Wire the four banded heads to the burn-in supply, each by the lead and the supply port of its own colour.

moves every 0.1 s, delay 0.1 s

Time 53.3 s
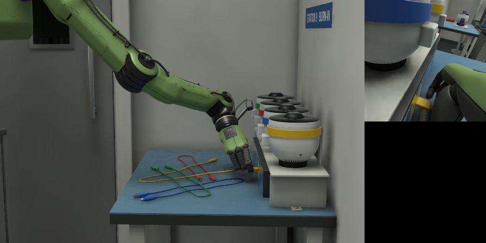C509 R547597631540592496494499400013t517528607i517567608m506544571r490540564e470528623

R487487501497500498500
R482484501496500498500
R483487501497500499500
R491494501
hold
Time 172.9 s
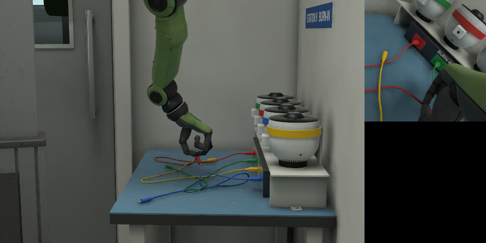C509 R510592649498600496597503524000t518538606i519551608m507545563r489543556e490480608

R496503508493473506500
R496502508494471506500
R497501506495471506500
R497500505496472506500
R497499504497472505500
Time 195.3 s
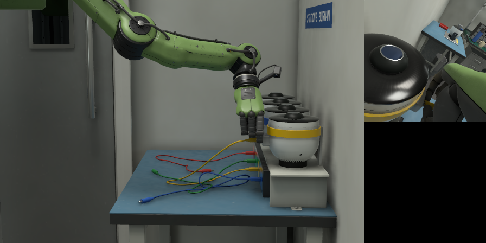C509 R545569588509600501492501400000t514537606i519558609m507545563r489543556e472505597

Rt501495501i499504499m500499503r500499503
Rt502496501m500499506r501498506
Rt503498500r501498508
R499498500m500500506
R498496500499500501500m500500505r500500504
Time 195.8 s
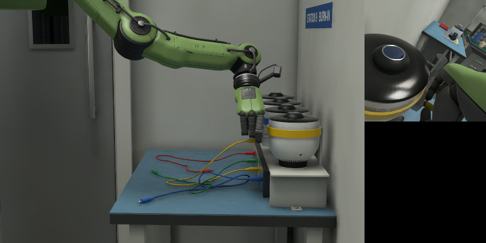C509 R545569588509600501492501400007t516532606i518563608m507544568r490541561e472505597

R496492500498500500500m500499505
R492489500497500500500m500500502r500500502
R487486501496500500500m500500502
R482484501495500500500
R484487501496500500500
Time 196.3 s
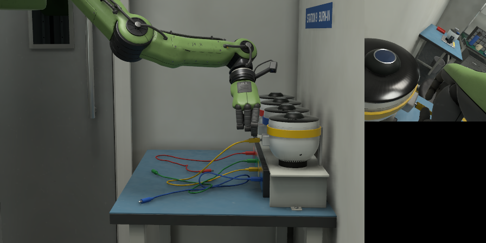C509 R541565588508600497492497400007t517532606i518563608m507544573r490541566e469506593

R491494500
hold
Rt501500500
R501500501
R498504501500500501500
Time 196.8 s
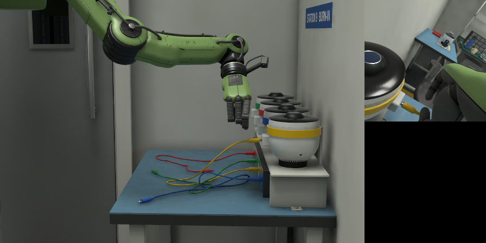C509 R537561588508599493492493401007t517532606i518563608m507544574r490541566e466507589

R492513500500499502500
R493518499501498501500
R501517499502499500500
R506512499502500500500
R506508500502500500500
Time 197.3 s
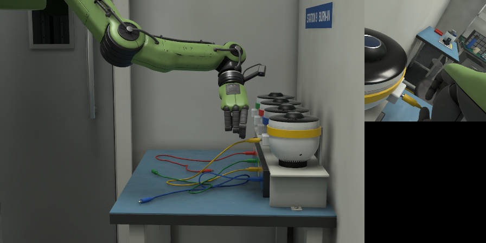C509 R536567588507600495494495400007t518532606i518563608m507544574r490541566e465509590

R503505500
hold
hold
Rt500504500i501496500
Ri501495500
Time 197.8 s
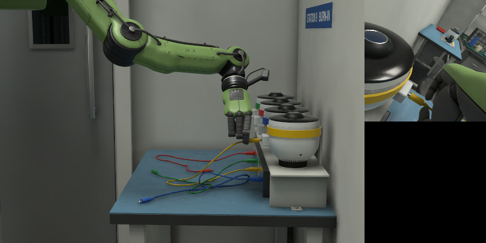C509 R537570588507600496494497400007t518532606i518563608m507544574r490541566e466509592

Rt500504500i501495500
Ri500495500
Ri500495500
Rt500501500i501495500
Rt500502500i501495499
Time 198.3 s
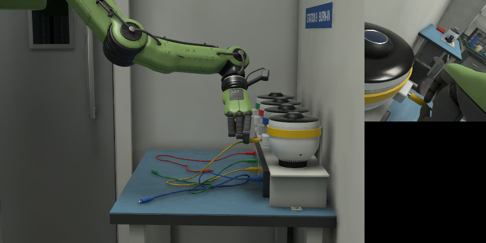C509 R537570588507600496494497400000t518536606i519556608m507544574r490541566e466509592

Rt499500500i500500499
Rt501504497i501495497m500500499r500500499
Rt501510494i502490494m500500497r500500497
Rt502514491i503486491
R502498501m500500497r500500497
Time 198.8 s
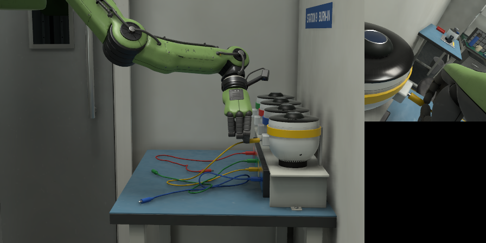C509 R537570588507600496494497400000t518537606i519553607m507544573r490541565e466509592

R505497500t502515491i503486491m500500497r500500497
R508497500501500500500m500500497
R511497500i503485490m500500497r500500497
R512497500501500499500m500500497
R514497500t504515491m500500497r500501497
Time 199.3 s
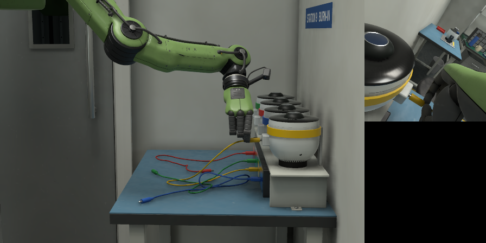C509 R538569588506600497494497400000t516538606i519553608m507544569r490541560e467508593

R514498501501499499500
Ri503485489m500500497r500501498
R510498500
Rm500501498r499501499
R509499500
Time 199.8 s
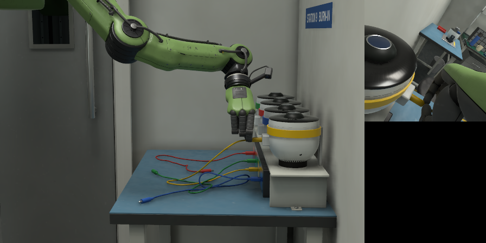C509 R539569588506600498494498400000t516538606i519552608m507544564r490542557e468507594

R507499501
R504499501500500499500
R501499501
R499499501499500500500
hold
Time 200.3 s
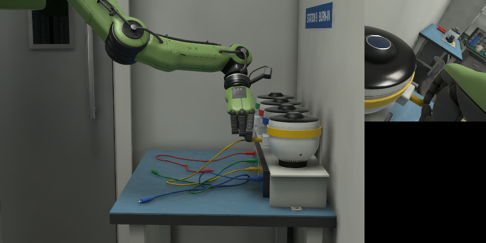C509 R539569588507600497494497400000t516538606i519552608m507545563r489543556e467508593

hold
Rr500501499
Rt502510494i502490493m500499502r501500502
Rt501501498i500501497m500499507r501498506
Rt501494501i499509499r500499507
Rt501492502i499510500r500499506
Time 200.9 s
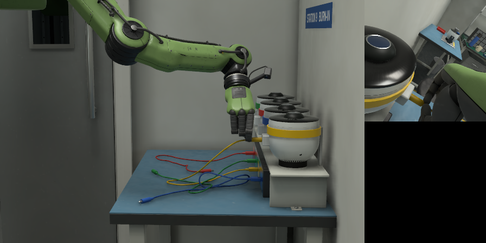C509 R539569588506600497494497400000t517538606i519553608m507544566r490542558e467508593

Rt500493501i499509501m499500502r500499505
Rt500497500i499504501m499500504
Ri500501500
R499499500i500499500
R498497501
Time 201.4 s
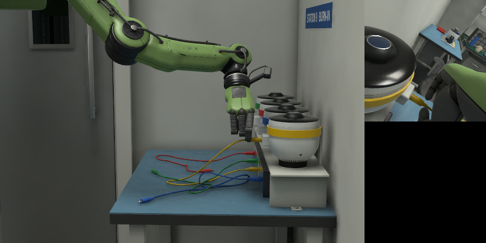C509 R539569588507600497494497400008t518531606i518564608m506544573r490540566e467508593

R497494501499500500500m500500501
R495490501498500500500
R491488501497500500500
R485485501496500500500
R481485502496500500500
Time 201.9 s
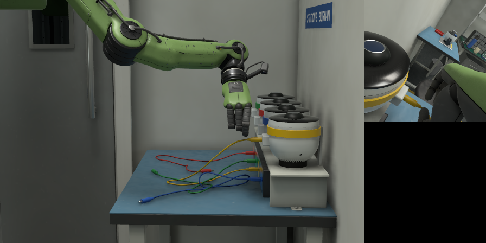C509 R536565588507600494494494400008t518531606i518563608m506543574r490540566e466508590

R487490501
R495496500499500500500
hold
R500501501
hold
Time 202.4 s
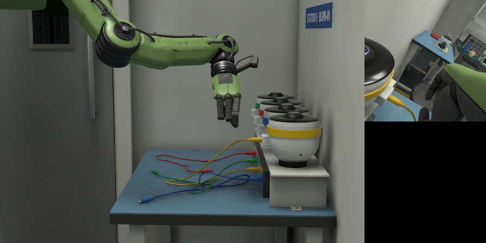C509 R531560588507599490494490401008t518531606i518563608m506543574r490540566e462509586

hold
R491507506501503499500
R481516512502505497500
R470527518503508496500
R463533522504511496500
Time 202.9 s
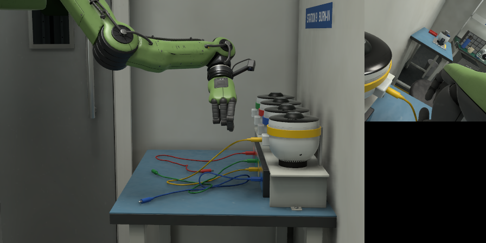C509 R527564591509599491490492401008t518531606i518563608m506543574r490540566e460511587

R463535520504512496500
R469533516504511497500
R476528511503509499500
R481521508502507500500
R489511504501504500500
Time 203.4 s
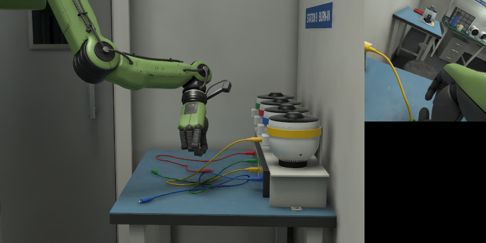C509 R510581600513599496471500404008t518531606i518563608m506543574r490540566e448520591

R496504502
hold
hold
hold
B493500500
B484500500
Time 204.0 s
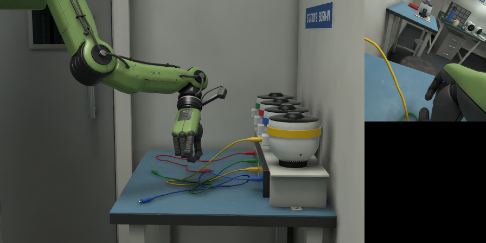C509 R507584601513599496468500405008t518531606i518563608m506543574r490540566e447521592

B480500500
hold
B496500507
B501500521
B501500539
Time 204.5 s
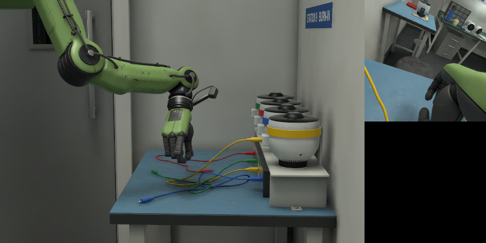C509 R501583596514599496468501405008t518531606i518563608m506543574r490540566e442521588

B501500553
R498498500 B500500563
B499500568
B499500570
B500500568
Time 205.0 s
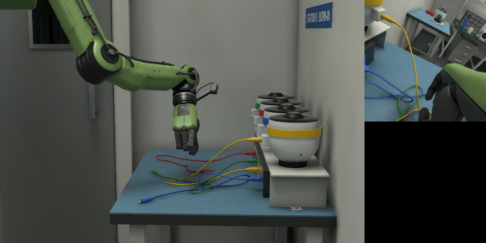C509 R507583625514599499487501401008t518531606i518563608m506543574r490540566e450521604

B501500562
B500500551
B500500538
B500500523
R500500499
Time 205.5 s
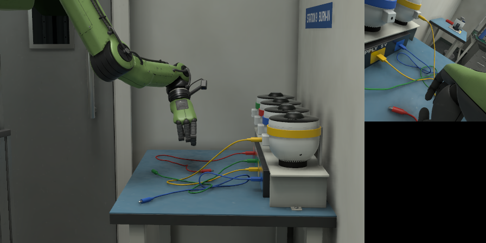C509 R506584654514599501509500400008t518531606i518563608m506543574r490540566e454521622

R501501499
hold
hold
hold
hold
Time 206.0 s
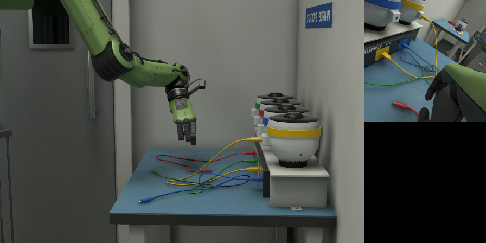C509 R506584656514599502510500401008t518531606i518563608m506543574r490540566e455521623

R500501500
R500507500e500508500
R500516500e500517500
R500522500e500522500
R500521500e500522500
R500516501e500518500
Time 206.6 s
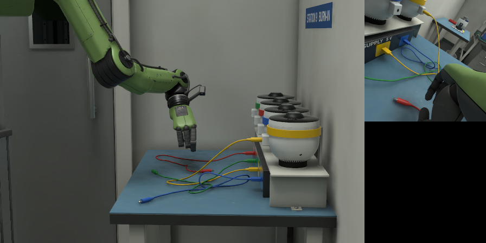C509 R506590655514599502510500400008t518531606i518563608m506543574r490540566e455526623

R499508500e500509500
R500501500e500502500
hold
R500500500
hold
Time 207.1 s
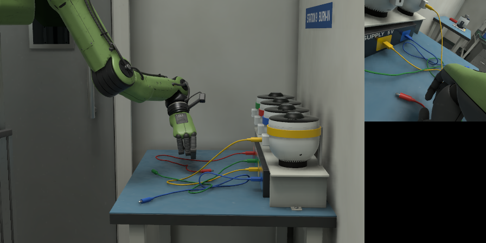C509 R506594656514599502510500401008t518531606i518563608m506543574r490540566e455531623

R500501500500499500500
R504506496499494503500
R509513491499488505500
R512517488499490504500
R511518489
R507516494500499501500
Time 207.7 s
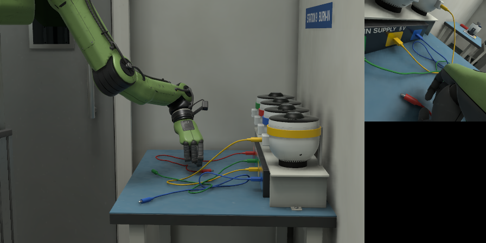C509 R510600652508600501522500402008t518531606i518563608m506543574r490540566e455530621

R503513498500500502500
R500508500
R500504500500501501500
R500502500
Rt500501500
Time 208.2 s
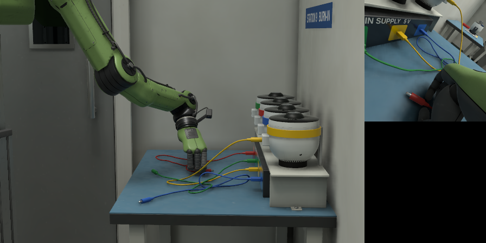C509 R511605651506600501522500402007t518531606i518563607m506543574r490540566e456530624

hold
Rt500503500i500497500
Rt500505500i500495500
hold
Ri501496500
Ri501496500
Rt500501500i501496501
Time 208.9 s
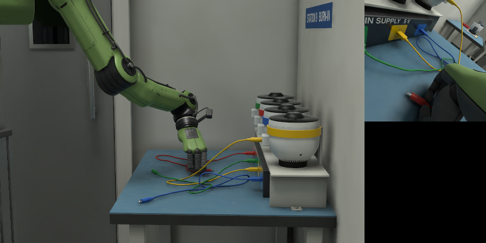C509 R511605651506600501522500402000t518536606i518559607m506543574r490540566e456530625

Rt500502500i500496501
Ri499501500
Rt500500499i500499499
Rt501504497i501495497m500500498r500500498
Rt501508495i502491495m500500497r500500497
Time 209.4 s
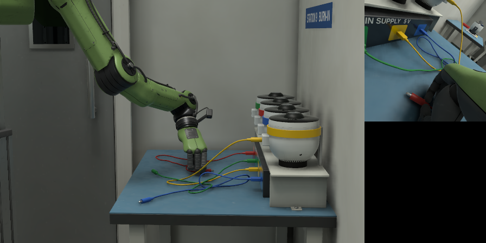C509 R511605651506600501522500402000t517537606i519556607m506544574r490540566e456530625

Rt501509495i502490495m500500497
Rt501510495m500500497r500500497
R500498500t501508496i500492496m500500497r500500497
R500495500500499499500t501505498i497496499m500500497
R500491499500499497500t501503499i496497499m500500497r500500497
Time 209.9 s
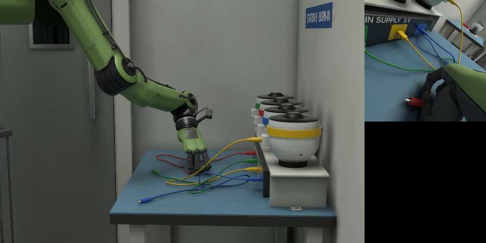C509 R511605651506600501522500402000t517539605i523552606m506544570r490540562e456530625

R499487499501499496500m500500497
R499484500501499496500t502504499m500500497r500501497
R500482500501499496500m500500497
R501482501501499495500
R500483500501500496500t501505498m500501498r500501498
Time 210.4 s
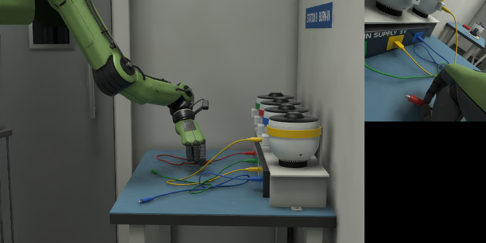C509 R511598651512599503524500403000t517538606i519553607m506544565r490541558e456529619

R499487500501500497500
R500491500501500497500
R500495500
hold
hold
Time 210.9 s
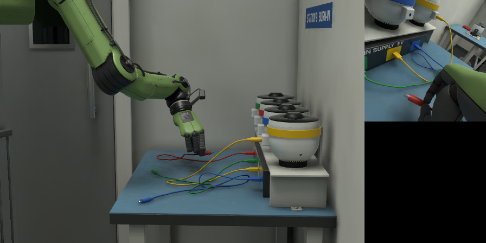C509 R512591651518598505524500403000t518538606i519553607m506545563r490542556e456528614

R507491504499502499500
R516481508499505498500t501506497i501494497r500501500
R526470514499507497500
R532463516499509497500t501507497
R538464517499511498500t501507496
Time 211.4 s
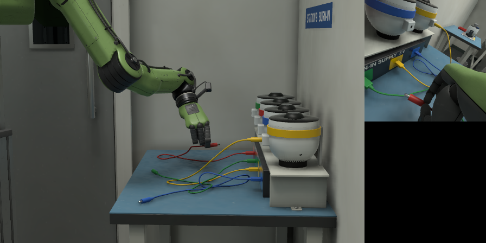C509 R518584654521598502518499402000t518538606i519553607m506545563r490543556e461527619

R539471516500512501500
R532479513500511504500t501508496i502493496
R523487509500510506500t501510495i502491495
R514493505500508507500t502511494i502490494
R508495503500506506500t502513493i501488493
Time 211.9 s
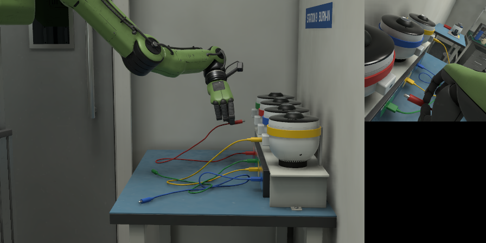C509 R535571662517599498498498400000t518538606i521553608m506545563r490543556e474517639

R503497501500503503500t502514492i502487492
R501498500500501501500t501510494i502490494m500501499
Rt501507496i501493496
hold
hold
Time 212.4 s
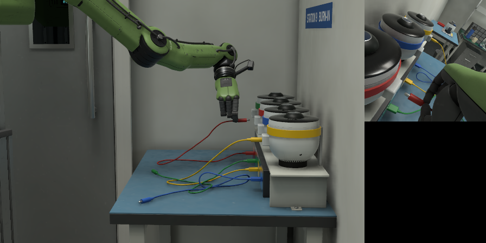C509 R537569662511599497492498400000t517538606i519553608m506545562r490543556e477513645

R502499501500500503500t501508496
R504498502501500506500
R506498501
R508499500501499501500
R507500499501499500500
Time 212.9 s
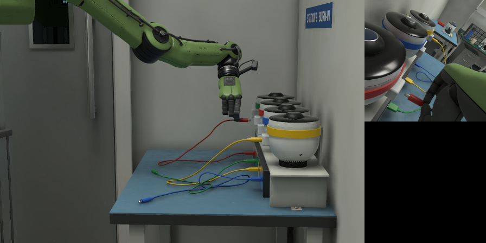C509 R539569663505600497492498400000t517538607i519553608m506546562r490543556e479510648

R505500499501500500500
R504500500
R504499500501500500500
R505499500i502492495
R505500500501500499500t502510494i502490494
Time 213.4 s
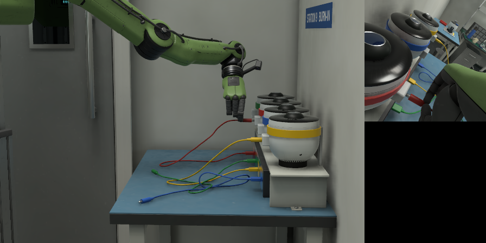C509 R541569663505600499493500400000t516538607i519553608m506546562r490543556e480508649

Rt503512493i503489493
Rt502513492i501487491
Rt503515491i503486490
Rt503516490i503485489
R503499499
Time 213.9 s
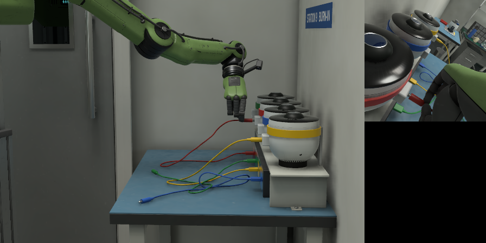C509 R542569663505600500493501400000t516539606i519553608m506546562r490543556e480508649

R505499499501500500500
R507500499
R509499500502500500500
R511499500
R512499499502500499500
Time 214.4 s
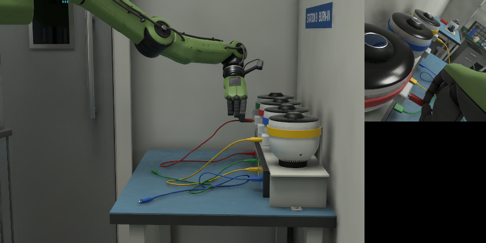C509 R542569663505600501492501400000t516539606i519553609m506546562r490543556e481506650

R513498498
hold
hold
hold
R506498500
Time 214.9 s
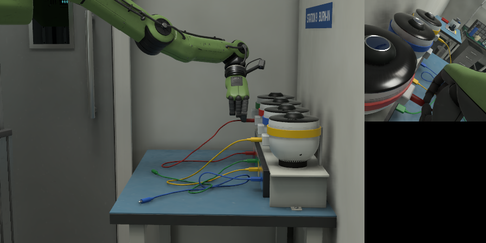C509 R543569663505600502492503400000t516539607i519554609m506546562r490543556e481505651

R504498500500500499500
R501499500499500500500
R499498500
hold
hold
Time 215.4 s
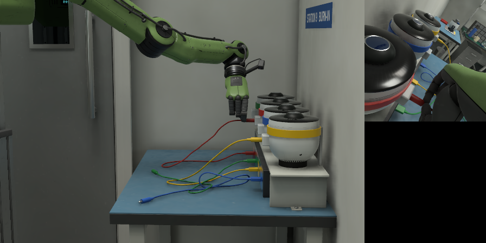C509 R543569663505600501492501400000t517539607i519554609m506546562r490543556e481507650

Ri503484489m500499501
Rt503510493i502490492m500499503r500499502
Rt502500499i500500497m500498507r500499505
Rt501493500i499508499m500499506r500496507
Rt501491501i499509499m500499508r500498507
Rt500491501i499508500r500499505
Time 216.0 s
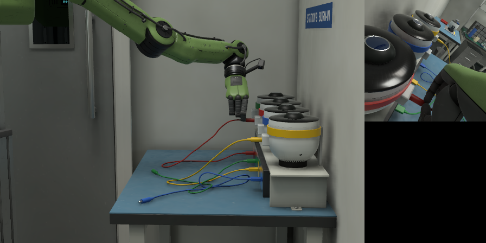C509 R543568663505600501492501400000t518538606i519556607m506543568r490541560e481506650

Rt500497500m500500505r500501503
Ri500501500
R499500500r500500501
R498498500499500500500
R497494500
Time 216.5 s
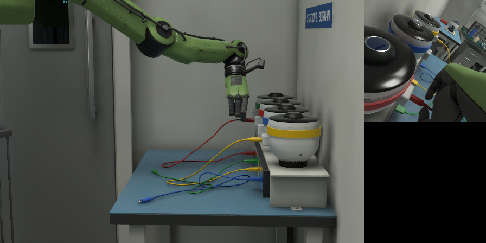C509 R543568663505600501492501400008t518531607i518564607m506543574r490540566e481506650

R494490500498500500500
R492488502498499499500
R492488507499497496500
R495488511502495494500
R497493509502496495500
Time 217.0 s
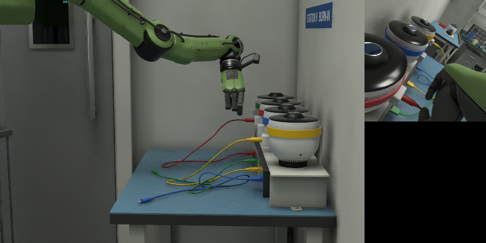C509 R540563664508600499494499400008t518531606i518563607m506543575r490540566e479510646

hold
R500500501
hold
B499500501
B492500508
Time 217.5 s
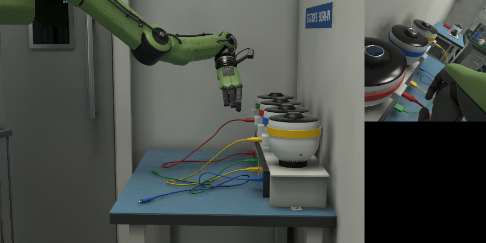C509 R540561667513599501498501400008t518531606i518563607m506543575r490540566e478511644

B480500522
B465499539
R497497498 B453498552
B444497560
B440496564
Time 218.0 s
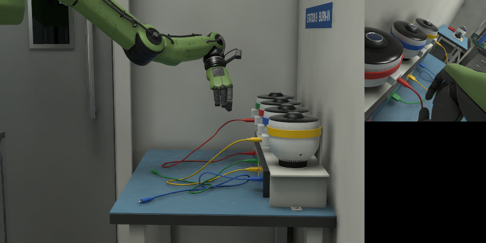C509 R531562672512599502508501400008t518531606i518563607m506543575r490540566e471511643

B440496564
B444497559
B452498550
B463498540
B477499526
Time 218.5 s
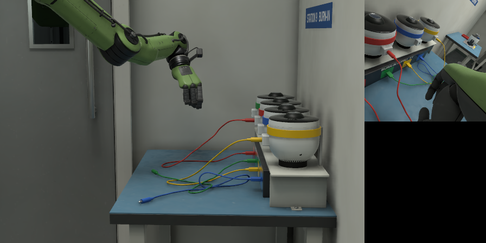C509 R507561678512599505530501405008t518531606i518563607m506543575r490540566e456511637

R501502503 B491499507
R502502502 B500499487
B502499469
R502500499 B500499456
R501499497500500500500 B499499451
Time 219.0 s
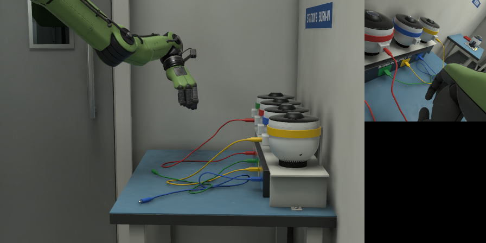C509 R507561674512599504531500405008t518531606i518563607m506543575r490540566e456511632

B500499457
B500499474
hold
R498500504
hold
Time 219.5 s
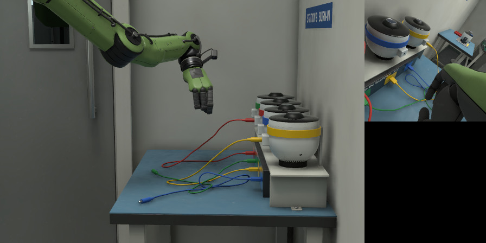C509 R517561654512599503519501402008t518531606i518563607m506543575r490540566e461511619

hold
hold
hold
hold
hold
